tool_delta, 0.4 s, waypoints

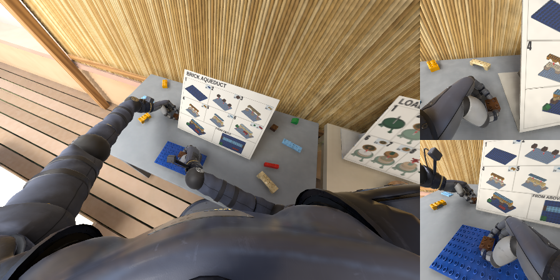R -133 621 276, -58 78 24, 38 -1 93, 14, tips 17 27 124, 15 67 124, 6 45 63, -10 43 56, -22 42 51. L -200 622 526, 59 79 -19, -31 0 -95, 14, tips 15 -26 124, 15 -66 125, 6 -44 65, -10 -41 57, -22 -41 53. Base. Head -8 60. Camera 1385, 0 87 50, 100 0 0

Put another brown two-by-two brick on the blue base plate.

R501500498501498501505t500496500i500504500r501499501l500500500 L519517459500500500486t501481495i503518494m500499498r500498499l500500499 B500500500 E500500
